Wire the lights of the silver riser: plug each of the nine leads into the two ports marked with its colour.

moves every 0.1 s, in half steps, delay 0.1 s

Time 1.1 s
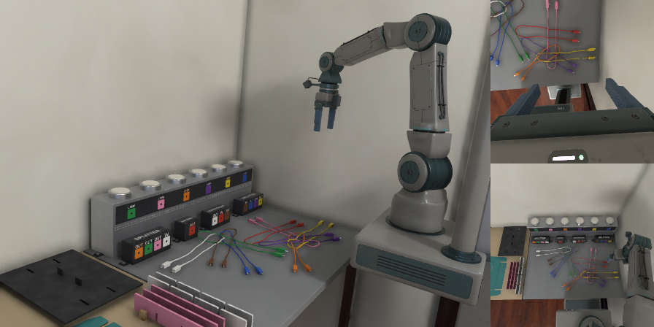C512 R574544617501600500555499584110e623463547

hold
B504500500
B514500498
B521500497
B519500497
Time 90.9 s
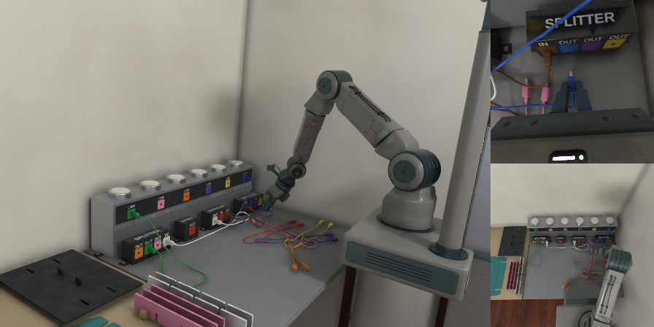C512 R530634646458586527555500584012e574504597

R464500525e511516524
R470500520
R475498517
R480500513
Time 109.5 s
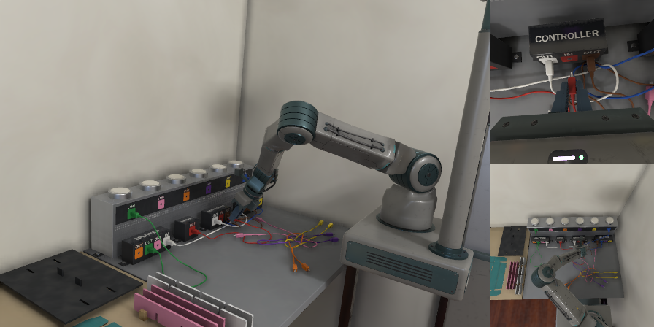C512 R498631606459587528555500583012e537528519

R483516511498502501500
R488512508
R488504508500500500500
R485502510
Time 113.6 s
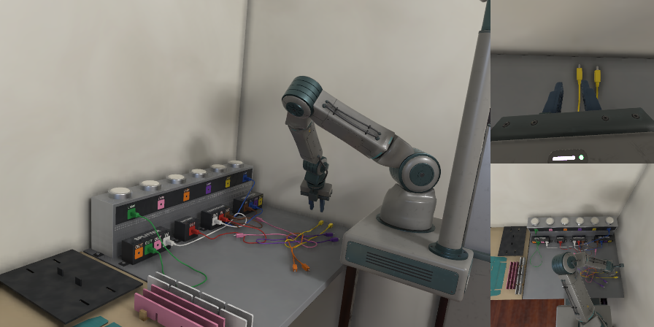C512 R582625633523587544589500454030e542513548

R515508504500508500500
hold
hold
hold
hold
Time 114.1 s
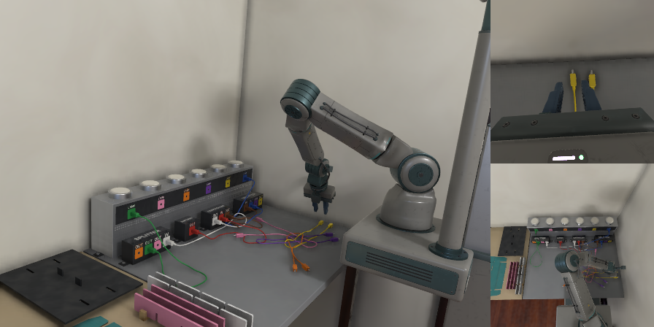C512 R585627634525587543586500449030e542515552

hold
hold
R499500498
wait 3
R503512505
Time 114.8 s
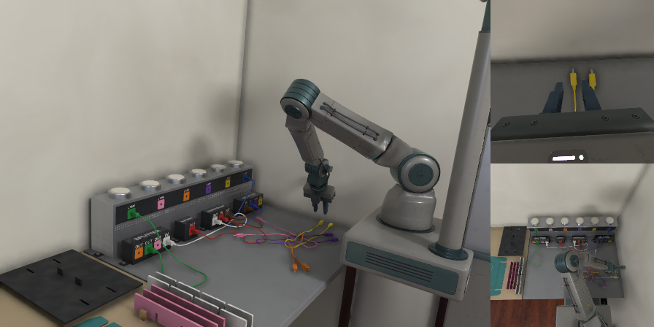C512 R585627634525587543586500449030e542515552

R506526508
R508542512
R509550513500498500500
R508548512
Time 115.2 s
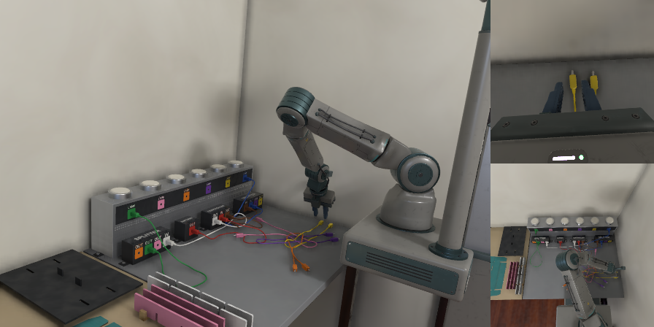C512 R586633636525587543586500449030e539521554

R503538508
R501524504
R501512502500500500470
hold
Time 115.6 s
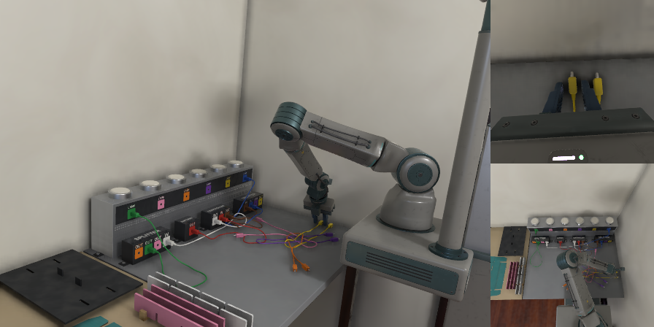C512 R587640637525587543586500450030e536532556

R498504501
hold
hold
R498494501
R496478501501498502500
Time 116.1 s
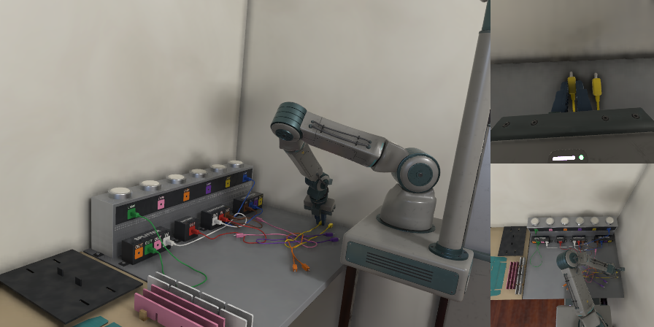C512 R588640637525587543586500450012e536532556

R487450502500490500500
R473428499500480500500
R452416501500466500500
R432414503500454500500
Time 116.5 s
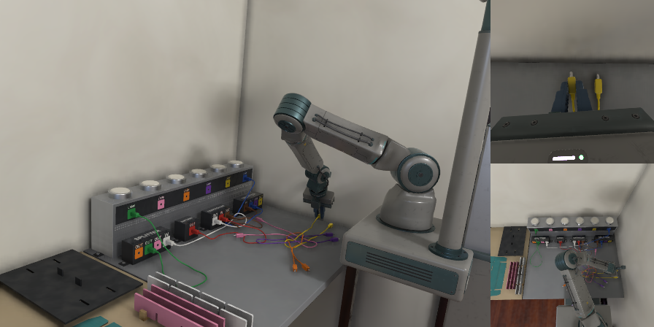C512 R585631637522587545590500456012e538523552

R413422503502444499500
R403438503502438499500
R393456502501434502500
R389472503501432502500
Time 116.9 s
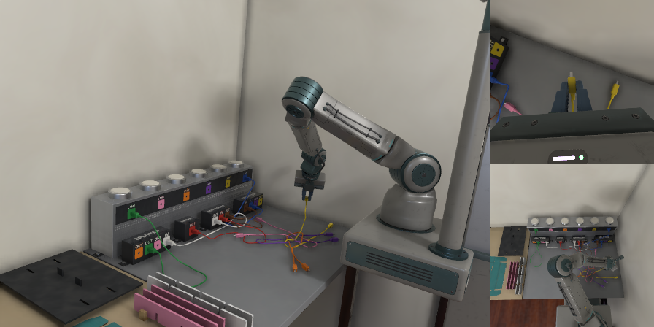C512 R568615638504587550600500493012e542512541

R387486501501432502500
R387494497500434500500
R388498491500434500500
R392502486501434502500e490518507
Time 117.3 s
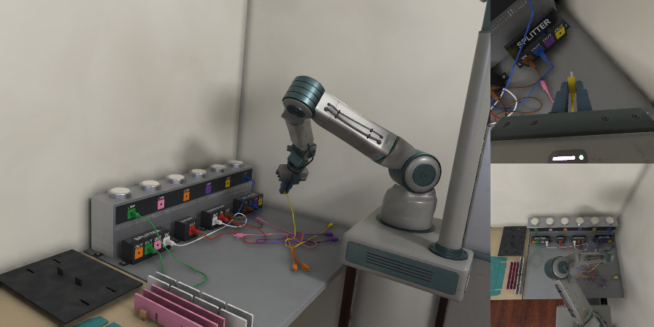C512 R544611638480587545591500541012e542513539

R397502490501442502500e488522511
R398500496501452502500
R405498509500464500500
R416496518500476500500
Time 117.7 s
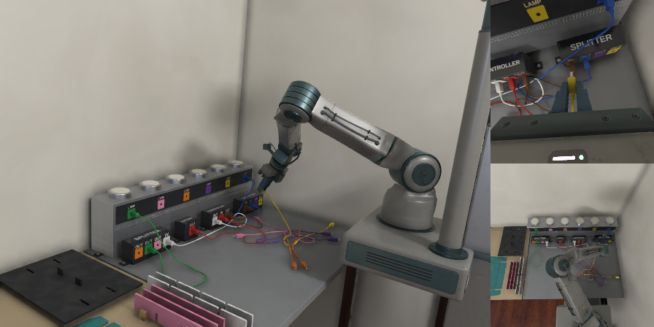C512 R521611636462587533566500575012e540516541

R435494518500486500500
R457494512501492502500
R480496506501496502500
Re497508499
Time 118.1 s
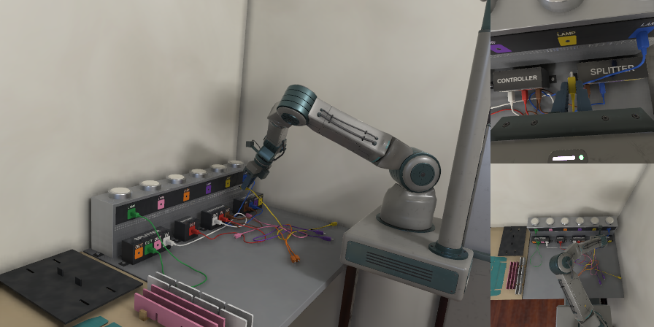C512 R507611639459587528556500583012e539519545

hold
R502500499500500500500
R498500501
R490500507
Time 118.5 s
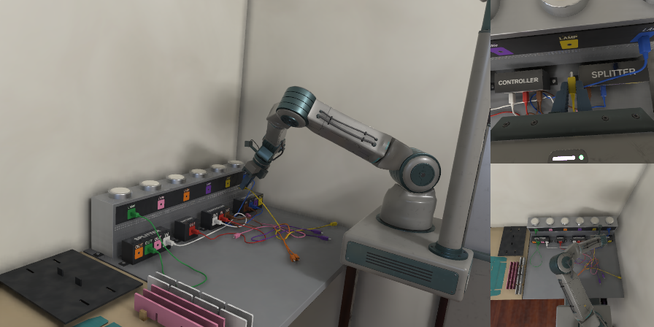C512 R507611640458587528555500583012e539520545

R478500515
R466500525499500498500
R460500530
R462500526
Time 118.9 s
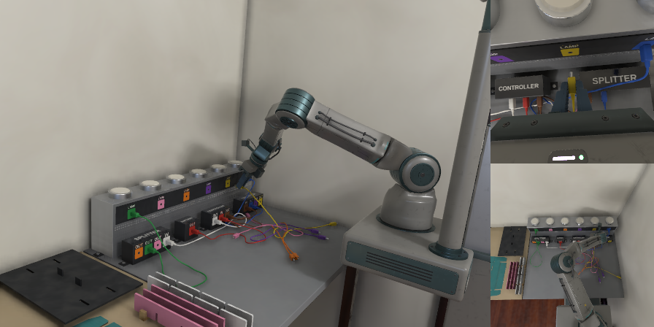C512 R502611643459587527555500583012e538522548

R470500520
R477498516e493522512
R478500515e495518511
R480500513
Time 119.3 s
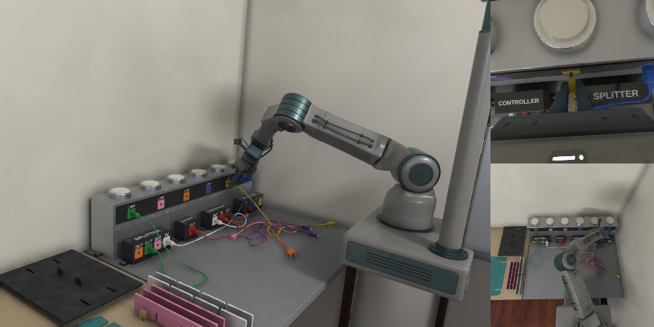C512 R496611647459587527555500583012e537526552

R480500513
R480500513
hold
hold
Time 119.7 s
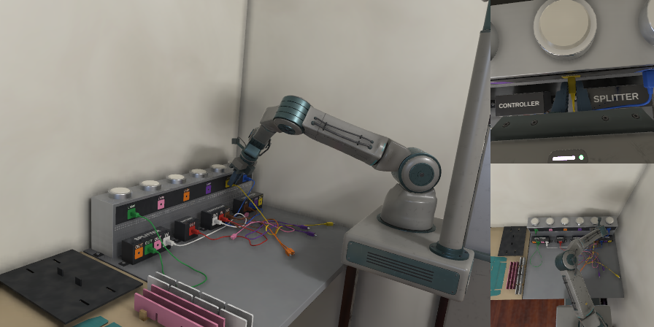C512 R495611648460588526555500583012e537527553

hold
R495500503
R502500499
R503500498
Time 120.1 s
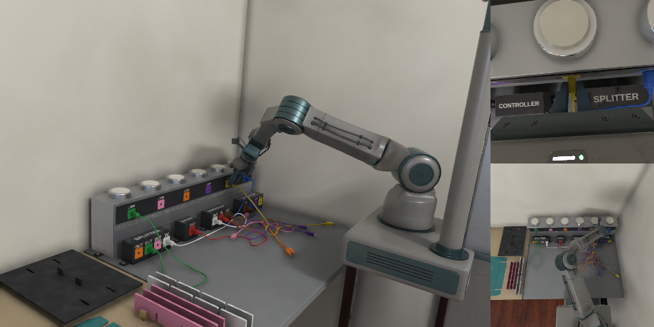C512 R495611648460588526555500583012e537527553

R503500498500500500518
hold
hold
R500500500
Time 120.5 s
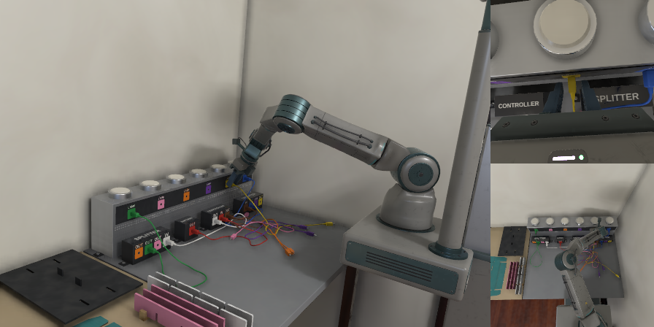C512 R495611648459587527555500583030e537526553

R500498500
R503490498
R511482495500502500500
R528472488500506500500
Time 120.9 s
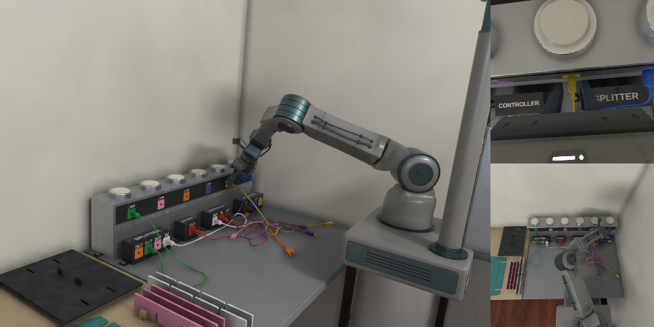C512 R495610648459587527555500583030e537525552

R545470481500514500500e507470464
R569482473500526500500e507470449
R588500469500536500500e506476445
R594512475500546500500e503486447
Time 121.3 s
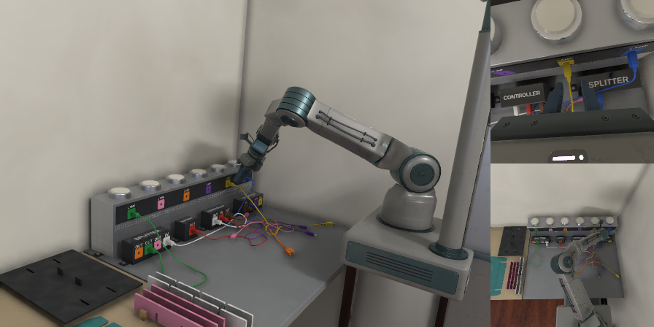C512 R504605644462587531564500577030e539519545

R589518486500554500500e499500455
R575522497499560498500e495512467
R565524504497564499500e489526473
R565524507499564498500e487534477
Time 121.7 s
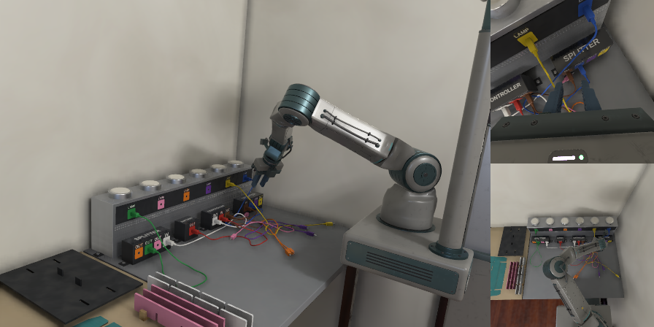C512 R523608640476587543588500548030e539518536

R570524503499564498500e485540478
R575524500500566500500e485546481
R578522498500566500500e484550484
R583518494500566500500e485554488
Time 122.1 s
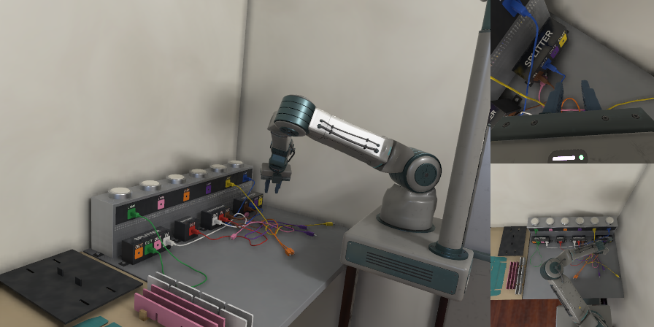C512 R537613641498587549600500503030e536526532

R586514492499566498500e486554493
R589510493499566498500e487554502
R591508492500566500500e489550512
R591510492500564500500e490546521
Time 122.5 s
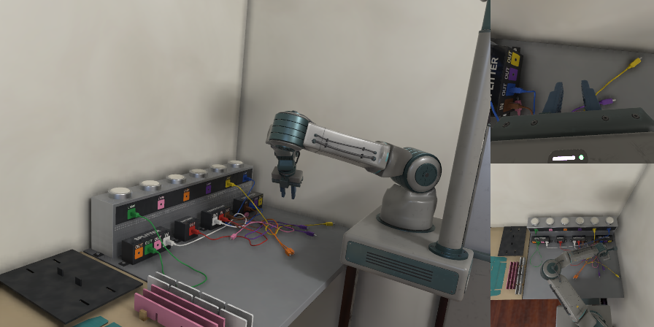C512 R555616639521587545590500457030e533537530

R590514490500564500500e491546530
R588520491500564500500e494542545
R586526492499564498500e495540549
R581532491497560499500e498542557
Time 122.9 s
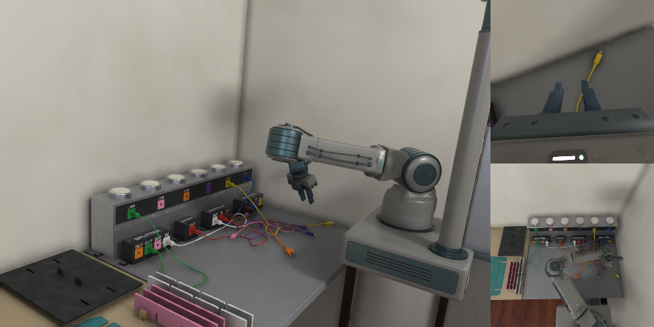C512 R574618637539587531561500421030e531546536

R572538492498552501500
R554532495500538500500
R535522495500526500500
R515510497
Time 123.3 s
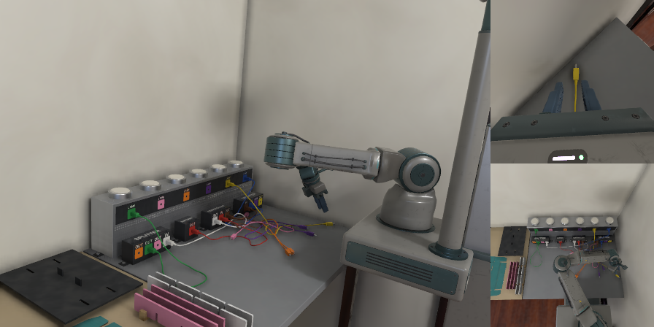C512 R589625636548587514528500404030e531554547

R504504499500504500500
R500500500
hold
R500500500500498500500
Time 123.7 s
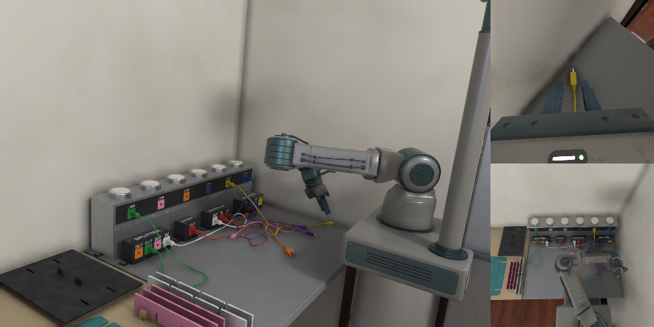C512 R591627635549587511522500402030e531555549

R504510499500492500500
R510524500500486500500
R516538502500478500500
R518548502500476500500e498518497
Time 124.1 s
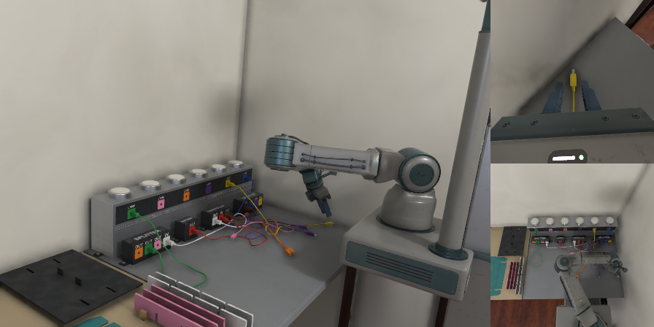C512 R592630635548587514529500404030e531555549

R516546502502482499500
R508538502
R503524501500498500500
R501514502500500500470
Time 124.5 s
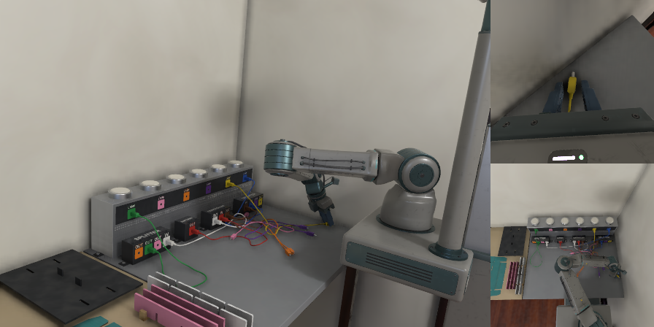C512 R595639636546586519539500408030e531559549

R500506500
hold
hold
R498502501
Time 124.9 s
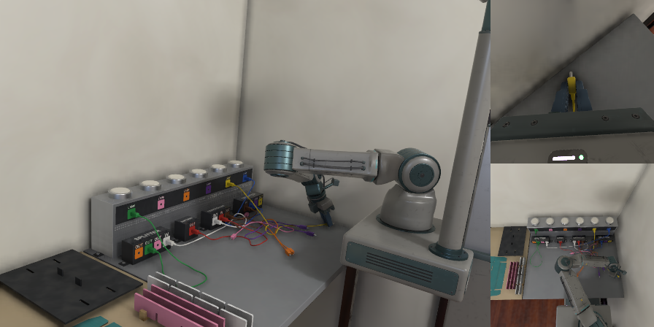C512 R595640635547586519539500408012e531560550

R498494501
R498482501501498502500
R493462504500488500500
R486446507500478500500e498462479
R475442512500462500500e499452474
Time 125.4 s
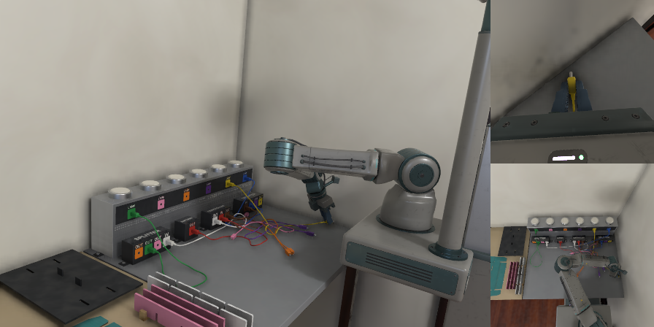C512 R595636636546586521542500409012e531556549

R465446516500448500500e502444474
R459454521500438500500e504438478
R457462522502436499500e508440483
R455468523503436501500e509448492
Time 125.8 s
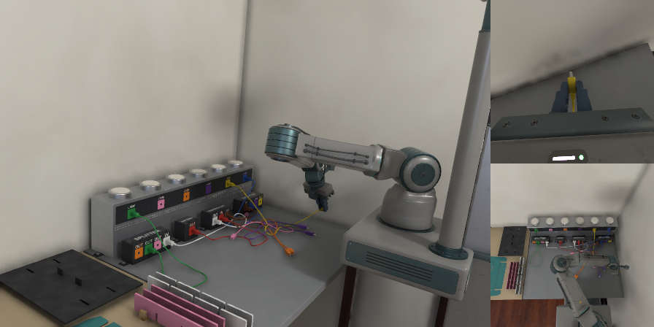C512 R588625639535587535570500429012e532545544

R454474521501436502500e508458497
R452482523500434500500e505472504
R451488524502434499500e503490508
R447490526502434499500e500506514
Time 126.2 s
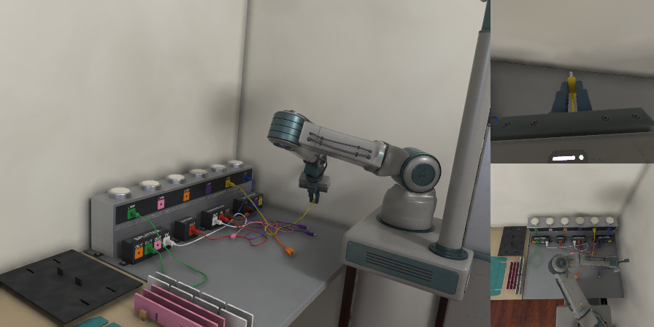C512 R578619644516587547595500468012e533536543

R447494526502434499500e498514518
R446498527500434500500e499518530
R444504528500434500500
R441508528501434502500
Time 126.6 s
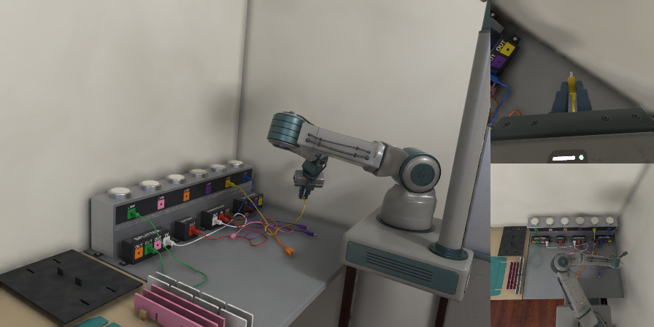C512 R567618649493587549599500515012e533538547

R440516526501436502500
R439530527502438499500
R440542529502440499500e504548553
R443550526501446502500
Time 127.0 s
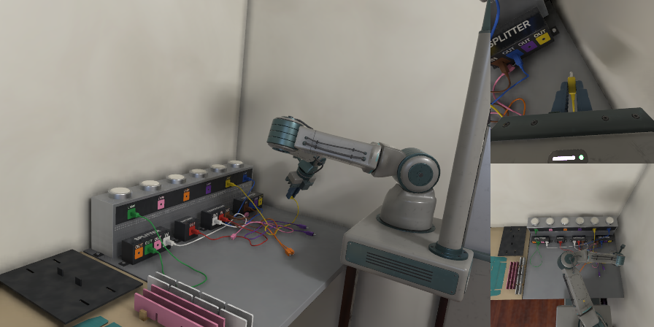C512 R554622655471587541581500558012e534543557

R451552524501456502500
R464544517500470500500
R476530511500482500500
R488514503500492500500
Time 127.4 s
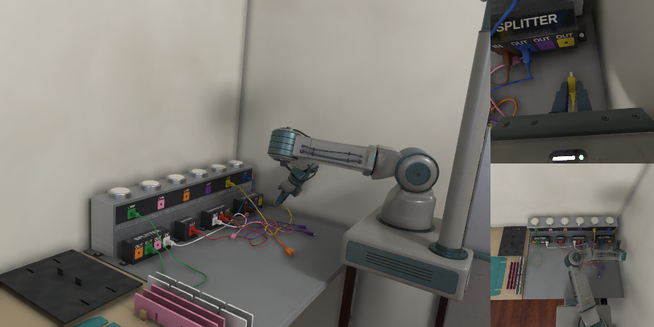C512 R544632660460587529558500581012e535552566

hold
hold
hold
R501500502
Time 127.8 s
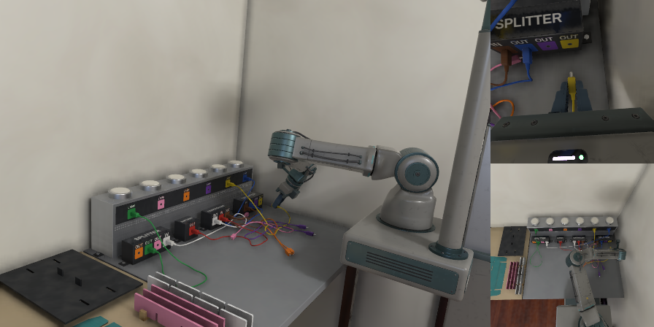C512 R542634661459587528556500583012e536554568

hold
hold
R501500502
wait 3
R490500507
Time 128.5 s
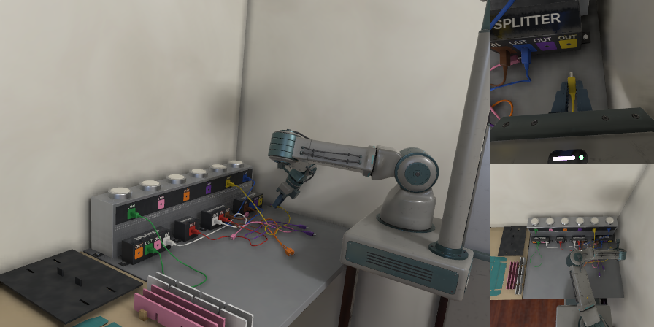C512 R543634661459587528556500583012e536554568

R477500516
R465500524e502508506
R459498528
R462500526
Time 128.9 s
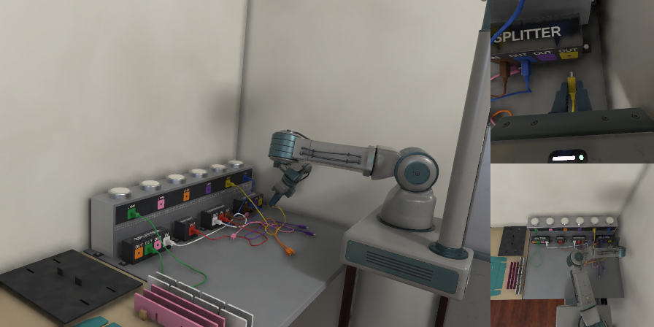C512 R537634665459587528556500583012e536554569

R470500520
R476500514
R479498512
R483500514
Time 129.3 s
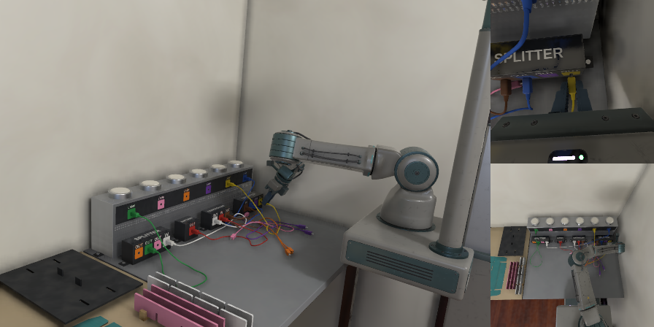C512 R532634668459587527556500583012e537555571

R481500515
hold
hold
hold
R496500505
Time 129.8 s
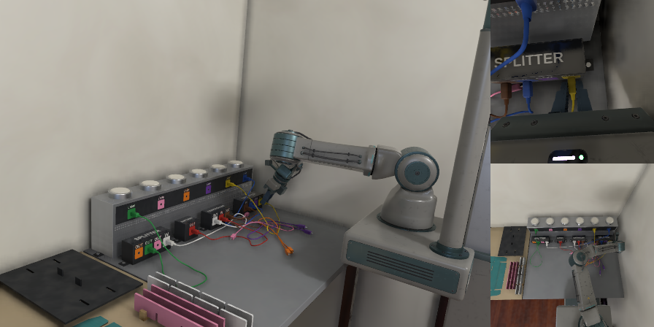C512 R530634669460588526555500583012e537555572

R503500501e497504492
R504500499e497506492
R503500498501500502518
hold
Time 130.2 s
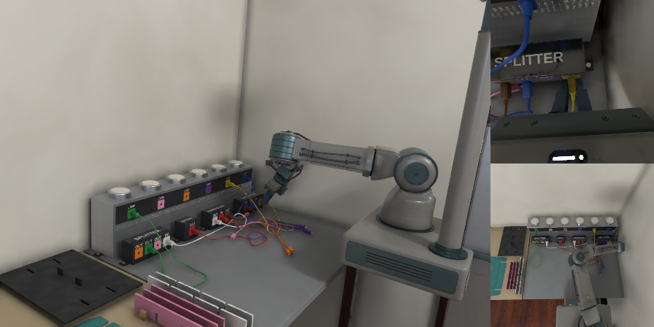C512 R530634669459587528555500583012e537555571

hold
R500500500
R500498500
R505490497
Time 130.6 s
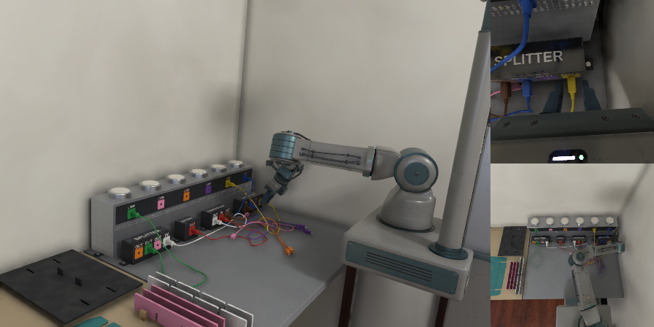C512 R531634669458587527555500583030e537555571

R510478493500502500500
R520462484500510500500
R531452474500522500500
R539450464499540498500e483464436
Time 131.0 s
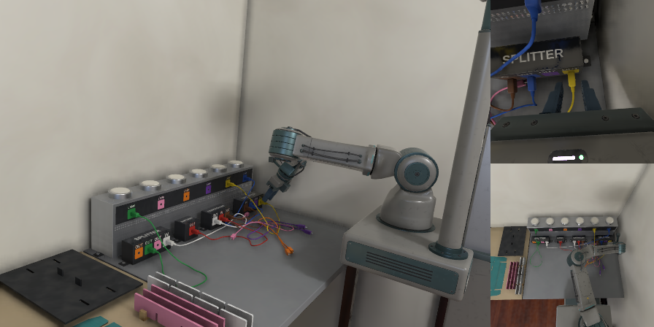C512 R534629667460587530560500580030e536552569

R540456459499554498500e482468420
R534466460498564501500e486470418
R525474466498568501500e491472426
R517480472499568498500e493478430
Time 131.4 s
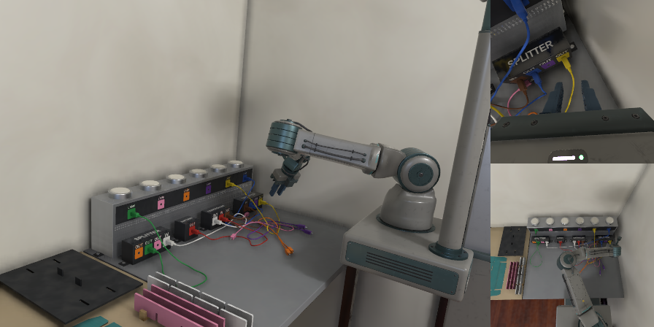C512 R542620658474587543586501550030e533544554

R511484473499568498500e495490436
R511488473499568498500e496500445
R514492471497568499500e496512452
R516496470498570501500e496524459
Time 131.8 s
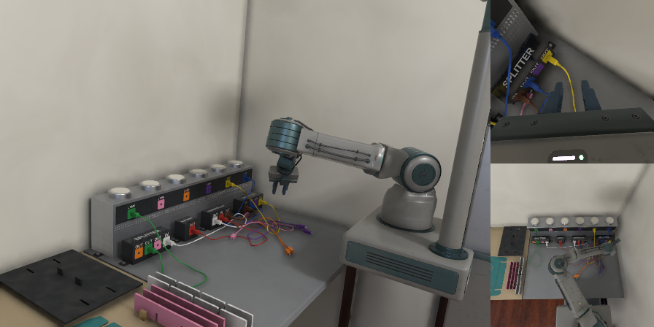C512 R544616653498587550600500504030e532542541

R518498469500570500500e496538469
R520500469499570498500e495546472
R524500467499570498500e497546488
R523502465498570501500e498542497
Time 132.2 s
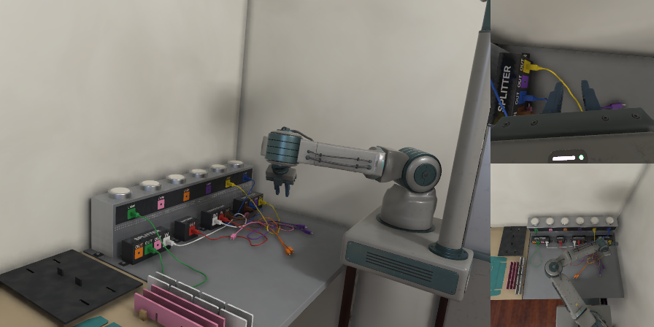C512 R548616646523587544589500455030e531548534

R523504465500568500500e498540501
R524506467500568500500e498536516
R524508467498570501500e499526520
R524512467498570501500e500522524
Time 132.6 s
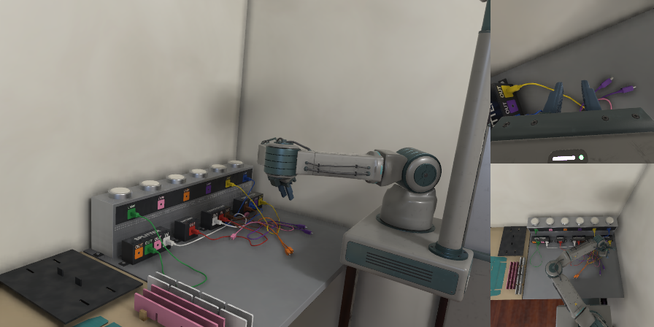C512 R553616639541587529557500418030e531557534

R523516465499568498500e500518529
R524520464499568498500e501516533
R523524465498568501500e502516535
R522530468498566501500e502516539
